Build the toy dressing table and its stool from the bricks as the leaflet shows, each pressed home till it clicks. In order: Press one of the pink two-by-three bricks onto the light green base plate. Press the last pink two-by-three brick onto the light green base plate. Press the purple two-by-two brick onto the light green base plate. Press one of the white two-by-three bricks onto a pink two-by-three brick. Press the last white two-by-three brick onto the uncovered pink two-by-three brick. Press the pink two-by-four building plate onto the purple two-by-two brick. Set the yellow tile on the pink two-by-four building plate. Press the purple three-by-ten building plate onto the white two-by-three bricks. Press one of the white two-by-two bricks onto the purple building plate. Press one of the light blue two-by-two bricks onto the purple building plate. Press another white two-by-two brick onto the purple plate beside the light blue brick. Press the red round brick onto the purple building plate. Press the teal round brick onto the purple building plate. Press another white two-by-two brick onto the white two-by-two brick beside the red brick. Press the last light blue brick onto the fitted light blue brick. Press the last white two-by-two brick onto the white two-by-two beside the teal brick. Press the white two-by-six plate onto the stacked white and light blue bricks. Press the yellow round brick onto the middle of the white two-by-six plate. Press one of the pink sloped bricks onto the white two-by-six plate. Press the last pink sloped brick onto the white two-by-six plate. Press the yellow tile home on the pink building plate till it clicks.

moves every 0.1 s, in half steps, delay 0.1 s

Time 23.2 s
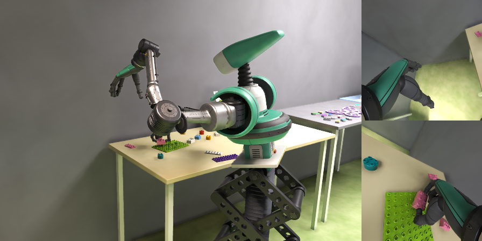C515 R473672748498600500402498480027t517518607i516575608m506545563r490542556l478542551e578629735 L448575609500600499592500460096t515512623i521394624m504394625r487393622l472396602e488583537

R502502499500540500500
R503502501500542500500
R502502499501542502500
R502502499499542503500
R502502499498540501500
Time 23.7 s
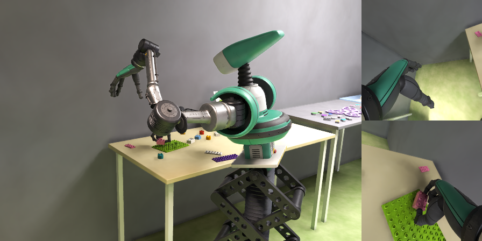C515 R473672748498600501402498519027t516518607i516575608m506545563r490543556l478542551e582631734 L448575609500600499592500460096t515512623i521394624m504394625r487393622l472396602e488583537

R502502499500540500500
R502502499500540500500
R502502499500542500500
R502502499500542500500
R502502499500536500500
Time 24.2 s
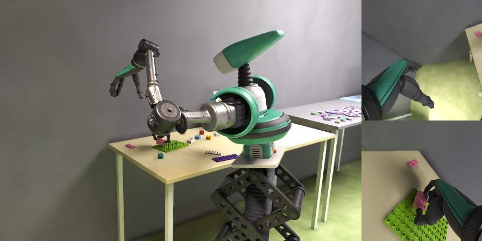C515 R474672748498600501415497552027t516518607i516575608m506545563r490543556l478542551e581635731 L448575609500600499592500460096t515512623i521394624m504394625r487393622l472396602e488583537

R502502499500530500500
R502502499500522500500
R501502497502516499500e490496499
hold
R500502500500504500500
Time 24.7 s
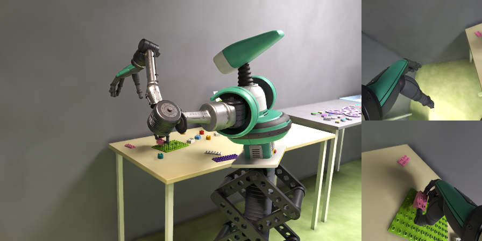C515 R474672748498600503428497569027t516518607i516575608m506545563r490543556l478542551e578637728 L448575609500600499592500460096t515512623i521394624m504394625r487393622l472396602e488583537

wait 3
R500502500
hold
hold
R496510498499502498500
R491518496499504498500
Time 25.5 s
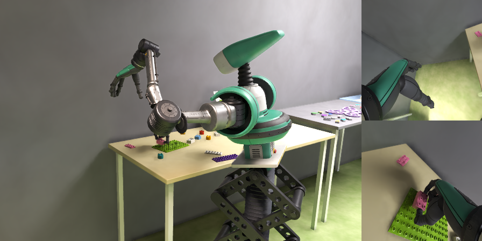C515 R474672748498600502429497570027t516518607i516575608m506545563r490543556l478542551e578637728 L448575609500600499592500460096t515512623i521394624m504394625r487393622l472396602e488582537

R491520496499504498500
R495516499
R500514500
R500514500
R503510501
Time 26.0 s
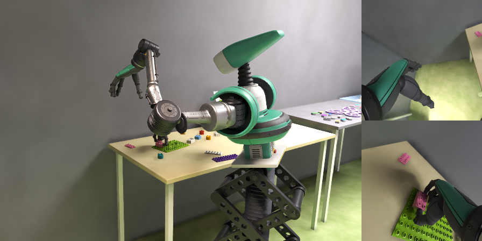C515 R473676748499600502430498572027t516518607i516575608m506545563r490543556l478542551e576637727 L448575609500600499592500460096t515512623i521394624m504394625r487393622l472396602e488582537

R501506502
hold
R497506502
R497506499
R498506497
R502506496t501512497i503485494
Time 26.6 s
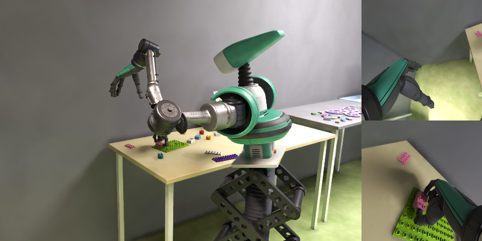C515 R473676748499600502430498572027t516518607i516575608m506545563r490543556l478542551e576637726 L448575609500600500592500460096t515512623i521394624m504394625r487393622l472396602e488582537

hold
R502508499
R500510500
R500518500
R500530500
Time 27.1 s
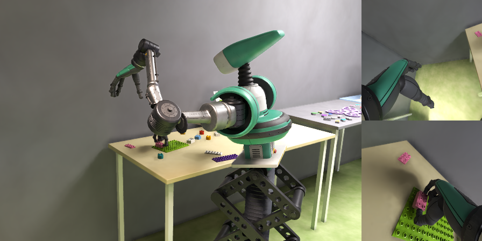C515 R473676748499600502430498572027t516518607i517575607m506545563r490543556l478542551e576638726 L448575609500600500592500460096t515512623i521394624m504394625r487393622l472396602e488582537

R500538500
R500542500
R502542499t501514497i501486497
hold
R501528502
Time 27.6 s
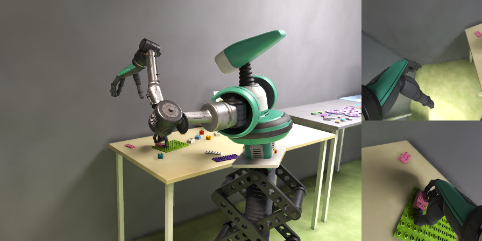C515 R473677747498600502430497572027t515518606i517575606m506545563r490543556l478542551e576638726 L449575608500600500592500460096t515512623i521394624m504394625r487393622l472396602e488582536

R501516502
R501512502
hold
hold
hold
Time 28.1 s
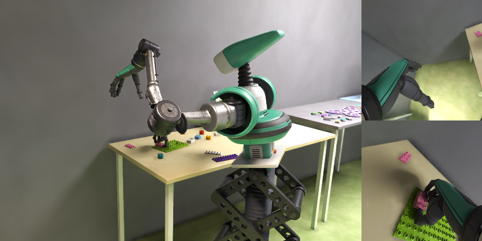C515 R473677747499600502430498571027t515518607i516576607m506545563r490543556l478542551e576638726 L448575609500600500592500460096t515512623i521394624m504394625r487393622l472396602e488583537

R501514502
Rt501507499i501492499
R501512502t500501500i500499500
R501510502t500499500i500501500
R501508502t499498500i500502500
R501502502t499497501i500502501
R501492502t499497503i499502503
R504472502t499491511i499508512m500499504r500499502l501498502
